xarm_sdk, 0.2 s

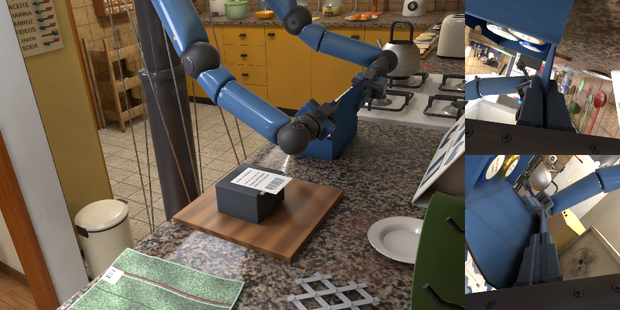R 532 -57 151, 3 100 1, -78 2 62, 2. L 547 91 112, -12 -92 -36, 99 -6 -16, 8. Base. Camera 921 -1085 542, -52 74 -43, 83 55 -8
right.set_servo_cartesian([532.1, -57.2, 150.8, 89.0, 51.6, 177.6])
right.set_gripper_position(16)
left.set_servo_cartesian([547.3, 91.1, 111.5, -156.3, 66.7, 108.3])
left.set_gripper_position(75)
base.move(0.0, 0.0, 0.0)

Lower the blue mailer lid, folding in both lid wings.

right.set_servo_cartesian([523.9, -57.7, 158.7, 89.9, 35.4, 178.8])
right.set_gripper_position(0)
left.set_servo_cartesian([548.6, 91.7, 112.2, -155.3, 66.2, 110.2])
left.set_gripper_position(0)
base.move(-0.1, 0.0, 0.0)
